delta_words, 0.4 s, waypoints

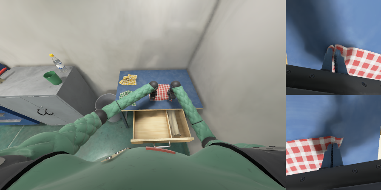R 283 841 555, -1 100 -1, 2 -1 -100, 2. L 93 841 554, 0 100 0, -1 0 100, 7. Base. Camera 1655, 0 81 58, 100 0 0

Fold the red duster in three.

R up 14 away 2 tipaway 2 close 2 L left 2 up 16 away 1 tipaway 2 close 7 B500500500
